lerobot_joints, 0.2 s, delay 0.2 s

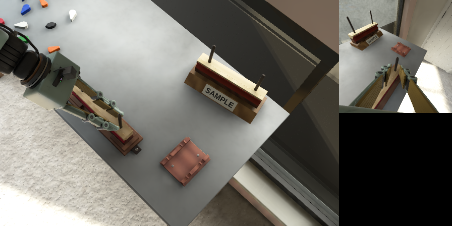R joints -15 45 116 -85 43 153, 813 -29 115, 36 -61 -71, -87 -50 0, 31. Torso joints 291. Camera 582 -393 1077, 34 25 -91, 69 -72 6
{"j1.pos": -14.9, "j2.pos": 44.9, "j3.pos": 116.2, "j4.pos": -85.5, "j5.pos": 43.0, "j6.pos": 153.0, "grip.pos": 18, "t1.pos": 291.5}

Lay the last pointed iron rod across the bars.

{"j1.pos": -17.6, "j2.pos": 41.9, "j3.pos": 117.2, "j4.pos": -81.0, "j5.pos": 44.1, "j6.pos": 150.4, "grip.pos": 18, "t1.pos": 291.5}
